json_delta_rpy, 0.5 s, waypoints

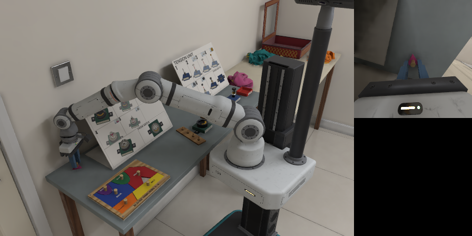R 567 -509 27, 1 0 -100, 80 60 1, 24. Base. Camera 906 549 844, -57 -64 -51, -74 67 -3

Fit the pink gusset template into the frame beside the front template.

{"arm": {"position": {"x": -0.1, "y": -0.2, "z": -0.3}, "grip": 0.07}, "base": {"forward": 0.1, "left": 0.0, "turn_left": 0.0}}
